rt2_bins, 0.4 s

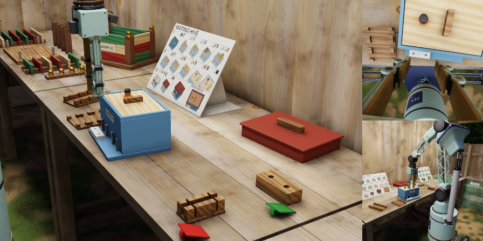R 391 -240 183, 1 0 -100, -67 -74 -1, 62. Base. Camera -807 -1092 634, 84 39 -37, 42 -91 0

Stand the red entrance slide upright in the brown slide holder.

0 87 75 132 125 125 128 165 128 128 128
